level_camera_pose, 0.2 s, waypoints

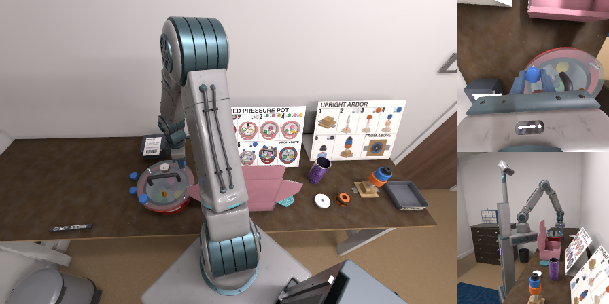R -188 664 493, -2 100 1, 19 1 -98, 31. Base. Head -47 50. Camera 821, 1 77 64, 100 -1 0
R453666373498600501519501402031 B500500500 E500500

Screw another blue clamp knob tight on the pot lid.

R453667374499600501465500406000
